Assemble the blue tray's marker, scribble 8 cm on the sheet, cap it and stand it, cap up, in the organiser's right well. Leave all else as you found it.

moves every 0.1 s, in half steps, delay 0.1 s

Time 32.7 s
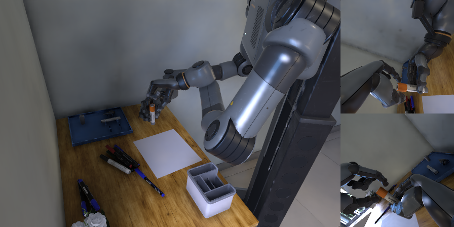C533 R489633441516510402401505485012t517531623i525559625m506560624r486543556e589598500 L490618439454583469582526448019t517479624i526429625m506457569r487459562e537583350

Lm500499505r500501505
L500496500
L500488500
L500470500m500500501
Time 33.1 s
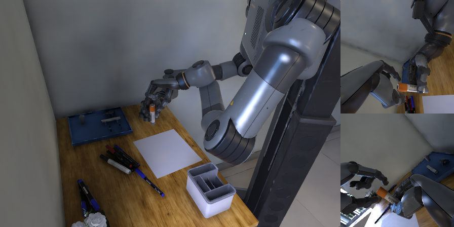C533 R489633441516510402401505485012t517531623i525559625m506560624r486543556e589598500 L490616439454583469582526448021t517480624i526428625m506456574r487460566e537583350

L500446503501502499500e486492503
L485440510503506494500t500497500i500501500e476486502
L455452518507512487500t500493499i500505499m500500499r500500499e470480502
L428480525510516481500t500496500i500503500m500500501r500500501e469476498
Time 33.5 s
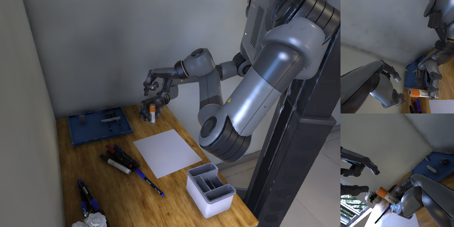C533 R489633441516510402401505485012t517531623i525559625m506560624r486543556e589598500 L486606441457586473580523445017t517477624i526430625m506456574r487460566e532580351

L411510528512522476500t500497499i500502499m500500501r500500501e467474496
L403538528514524474500t500494499i500505499m500500499r500500499e467474499
L404556527514522474500t500499500i500501500m500500499r500500499
L407568527512522473500t500496500i500504500
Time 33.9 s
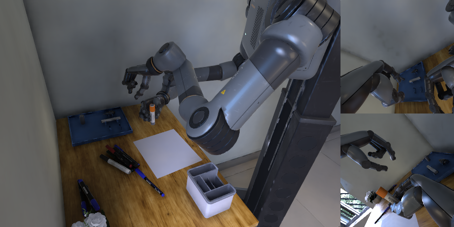C533 R489633441516510402401505485012t517531623i525559625m506560624r486543556e589598501 L464615449474596488573511433010t517472623i525434624m506456574r487460566e525575352

L413574527512520473500t500503501i500498501m500500501r500500501
L420570525511516477500
L432566521508514483500
L445560516504510487500
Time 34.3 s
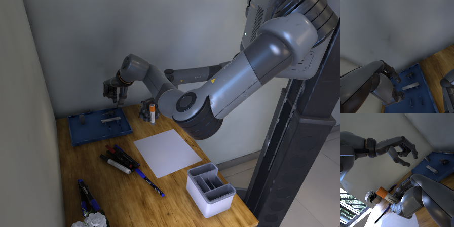C533 R489633441516510402401505485012t517531623i525559625m506560624r486543556e589598500 L450628454488599495567505426013t517474624i525433625m506456575r487460567e517571361

L456552513504506490500
L466540512504506493500
L477528509
L487516504501502499500
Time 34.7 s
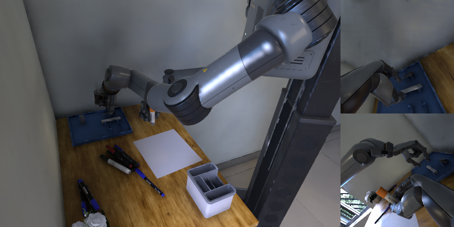C533 R489633441516510402401505485012t517531623i525559625m506560624r486543556e589598500 L442638457494600497563502423013t517474624i525433625m506456575r487460567e514569369

hold
hold
hold
hold
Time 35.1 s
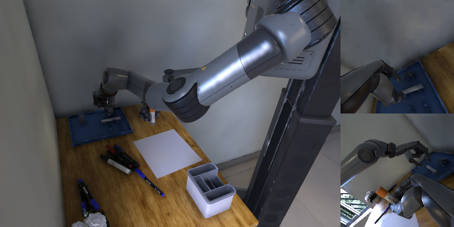C533 R489633441516510402401505485012t517531623i525559625m506560624r486543556e589598501 L442638457494600498563502423013t517474624i525433625m506456575r487460567e514569370

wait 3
L500512500497500500500
L500524500
L499534501497500500500
L497540503t500495500i500503500
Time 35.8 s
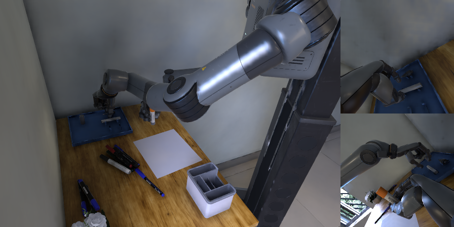C533 R489633441516510402401505485012t517531623i525559625m506560624r486543556e589598501 L441643457494600496563501423013t517474624i525433625m506456575r487460567e514570373

L499534501t500493500i500505500
L500524500i500505500
L500514500t500494500i500505500
Lt500494500i500505500
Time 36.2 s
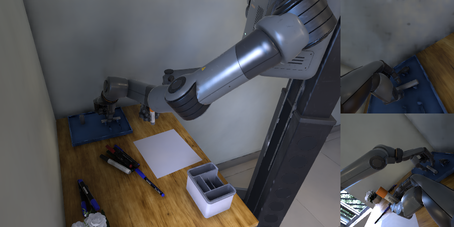C533 R489633441516510402401505485012t517531623i525559625m506560624r486543556e589598501 L441648457494600495563500423005t517468624i525437625m506456575r487460567e515572376

L500502500499500499500t500494500i500506500
Lt500500499i500506500
Lt500497499i500502500
Lt501492498i500505498m500500499r500500499
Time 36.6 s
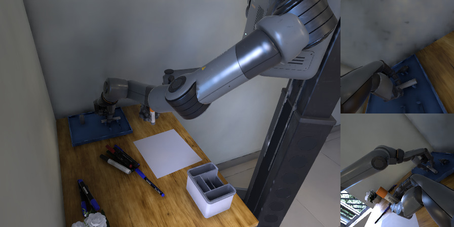C533 R489633441516510402401505485012t517531623i525559625m506560624r486543556e589598501 L441649457494600495563500423001t517466624i524442626m506456575r487460567e515571377

Lt501487496i499508496m500500497r500500497
Lt501486496i499510496
Lt502487496i499510496m500500497r500500497
Lm500500497r500500497
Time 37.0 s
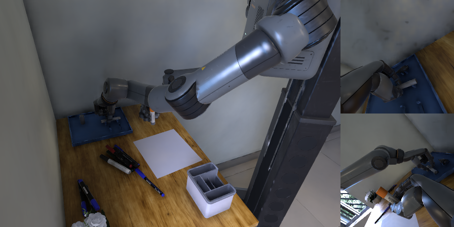C533 R489633441516510402401505485012t517531623i525559625m506560624r486543556e589598501 L441649457494600495563500423000t516464624i524442625m506456572r487460564e515572377

Lm500500497r500500497
Lm500500497r500500497
hold
Lm500500497r500500497
